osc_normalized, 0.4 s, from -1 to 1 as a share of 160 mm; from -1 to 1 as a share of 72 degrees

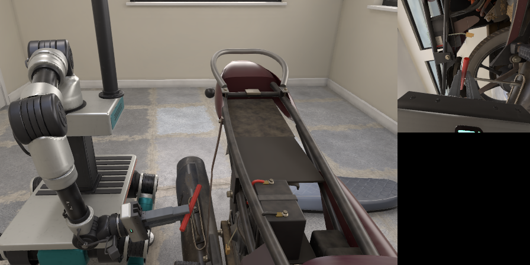R 312 405 579, -9 98 15, -31 12 -94, 14. Camera 988 416 1145, -90 3 -43, 4 100 0

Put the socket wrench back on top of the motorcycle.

[0.011, -0.006, 0.067, -0.002, -0.002, -0.001, 1.00]
